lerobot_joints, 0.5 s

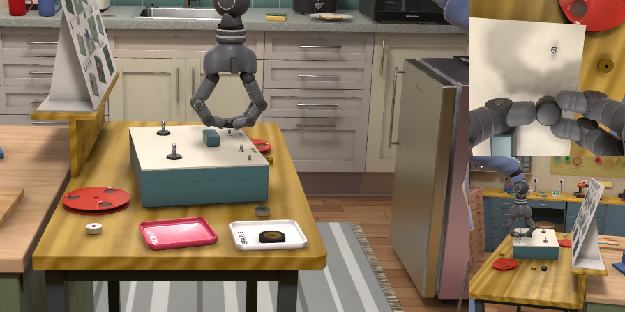R joints 126 30 -116 118 -69 23 -27, 656 -106 98, 0 0 -100, -92 -39 0, 15, tips 0 -21 158, 15 18 160, -15 15 159. Torso joints 549. Base. Camera 355 1443 512, 18 -94 -29, -98 -19 2
{"j1.pos": 125.7, "j2.pos": 30.3, "j3.pos": -116.3, "j4.pos": 118.3, "j5.pos": -69.3, "j6.pos": 23.3, "j7.pos": -27.4, "grip.pos": 10, "thumb_x.pos": 0.0, "thumb_y.pos": -21.1, "thumb_z.pos": 157.8, "index_x.pos": 15.2, "index_y.pos": 17.6, "index_z.pos": 160.1, "middle_x.pos": -15.2, "middle_y.pos": 14.9, "middle_z.pos": 159.2, "t1.pos": 548.8, "forward.pos": 0.0, "left.pos": 0.0, "turn_left.pos": 0.0}

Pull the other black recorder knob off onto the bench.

{"j1.pos": 125.8, "j2.pos": 30.3, "j3.pos": -116.2, "j4.pos": 118.3, "j5.pos": -69.4, "j6.pos": 23.5, "j7.pos": -27.5, "grip.pos": 0, "thumb_x.pos": 0.0, "thumb_y.pos": -9.9, "thumb_z.pos": 151.7, "index_x.pos": 15.2, "index_y.pos": 5.7, "index_z.pos": 154.2, "middle_x.pos": -15.2, "middle_y.pos": 6.0, "middle_z.pos": 154.8, "t1.pos": 548.7, "forward.pos": 0.0, "left.pos": 0.0, "turn_left.pos": 0.0}
